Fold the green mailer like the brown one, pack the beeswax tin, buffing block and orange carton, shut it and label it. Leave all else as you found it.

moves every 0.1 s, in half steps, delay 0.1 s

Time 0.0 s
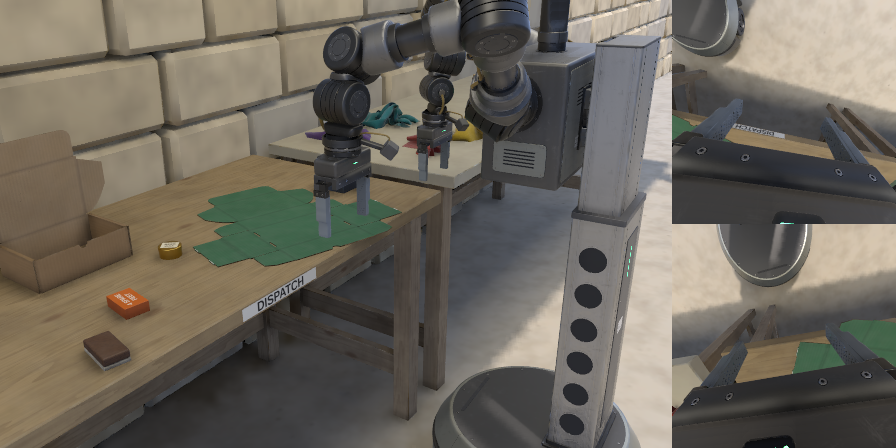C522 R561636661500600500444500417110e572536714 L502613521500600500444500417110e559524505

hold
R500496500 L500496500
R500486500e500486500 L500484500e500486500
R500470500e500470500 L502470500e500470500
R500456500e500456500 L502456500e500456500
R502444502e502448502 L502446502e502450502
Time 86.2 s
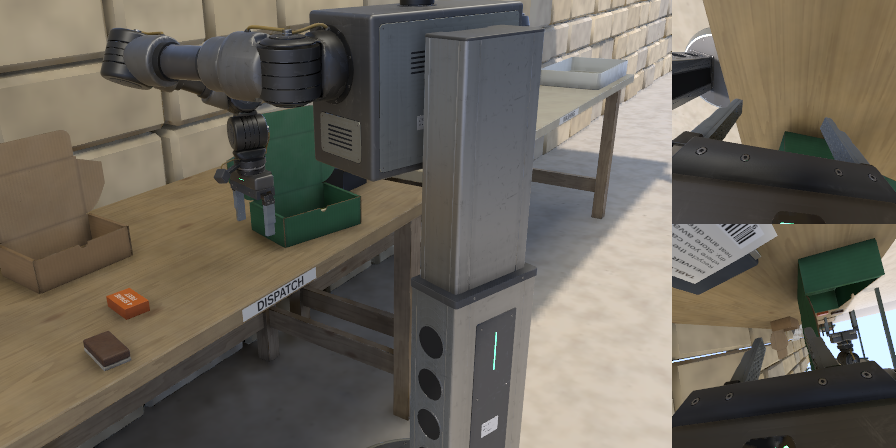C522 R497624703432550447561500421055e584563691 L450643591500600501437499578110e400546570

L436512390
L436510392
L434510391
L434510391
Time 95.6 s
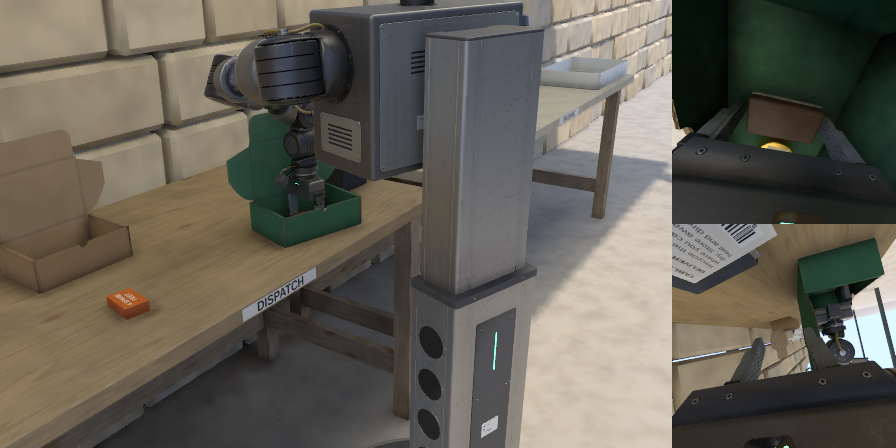C522 R497624703432550447561500421055e584563691 L477663646500600500438500579103e443563606

L500442500
L500420498
L495404493
L484406483498500500503e469422488
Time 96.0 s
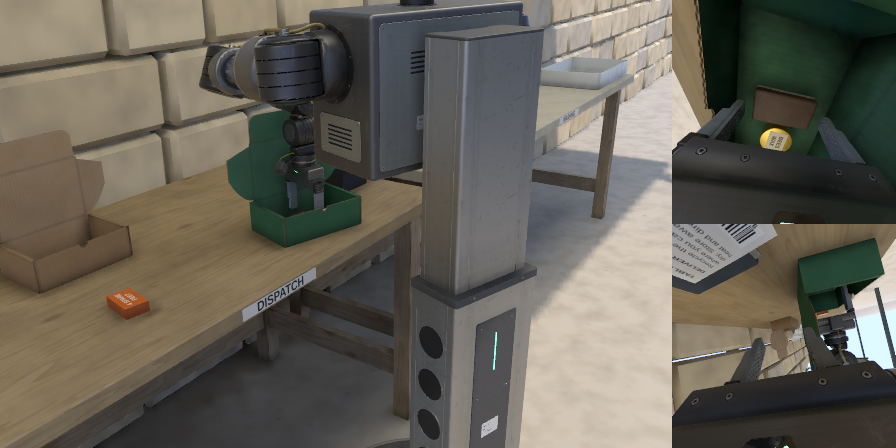C522 R497624703432550447561500421055e584563691 L477650646500600501438500579103e439553606

L466430460e453434477
L447462435498498500500e431458461
L430490414
L420510402500498500500
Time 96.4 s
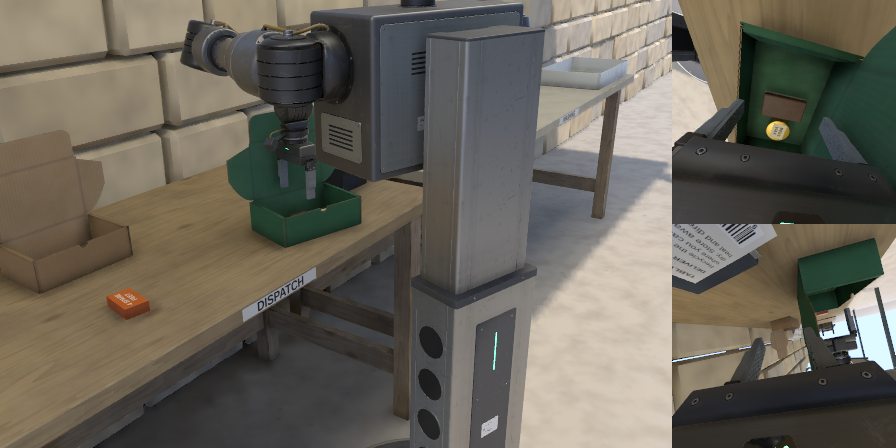C522 R498623704431550447561500421055e584563691 L471638639500600500438500579106e431544602

L417514398500496498500
L419514400
L419514400498496500500e419502410
L419516400e427504406
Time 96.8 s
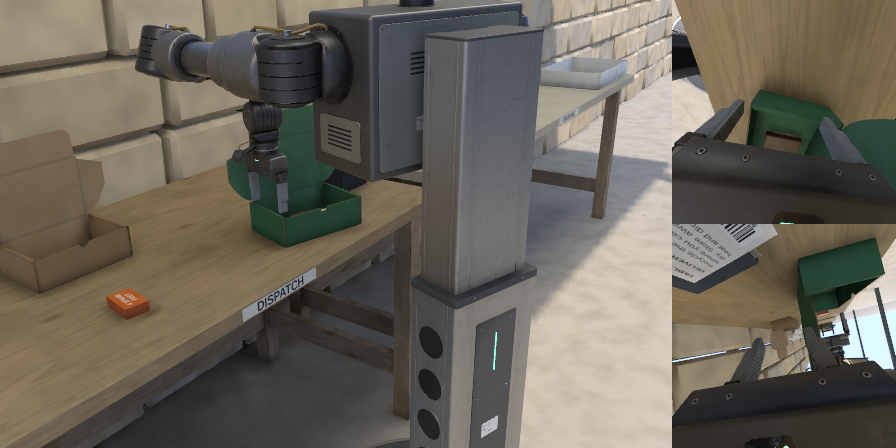C522 R497624703432550447561500421055e584563691 L455640619500600501436500577106e411545586

L417516400500498500500e431504399
L417516400500498500500
L415514398500496500500
L419514400
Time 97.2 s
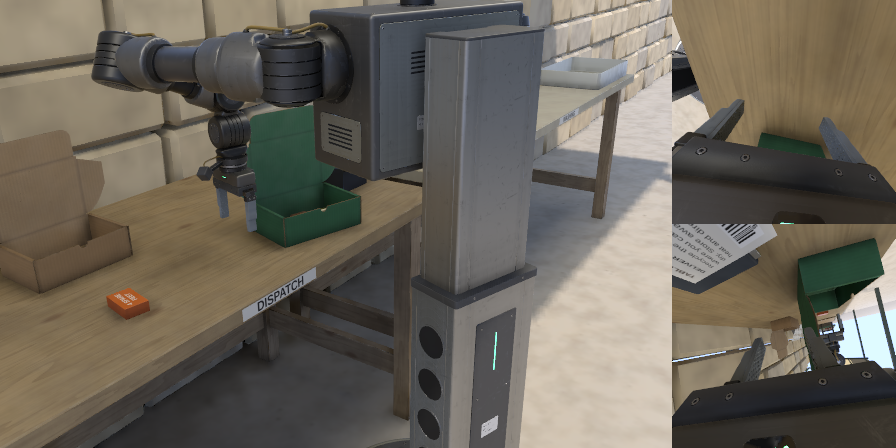C522 R497624703432550447561500421055e584563691 L438644599500600501435500576106e397546565

L419514400498498500500
L419516400498496500500e466502366
L419514400e475500360
L417514400500496500500e487498360
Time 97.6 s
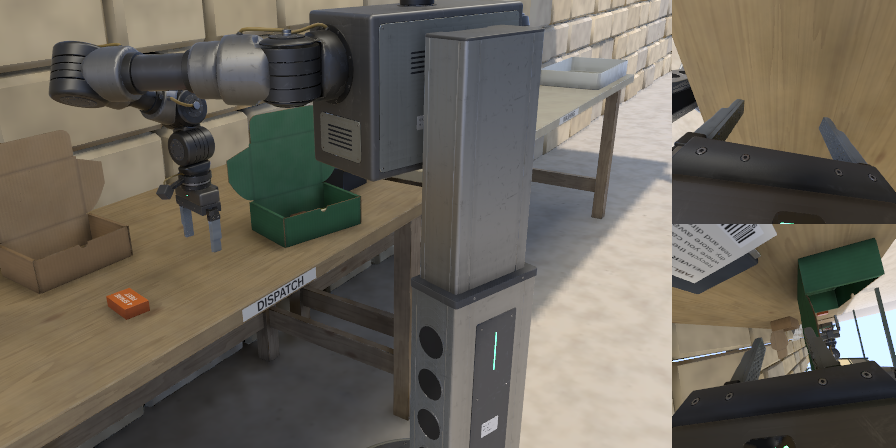C522 R497624703432550447561500421055e584563691 L422647579500600500433500575106e388548538

L418514402
L418514402
L422514405500498502500
L429514410500496502500
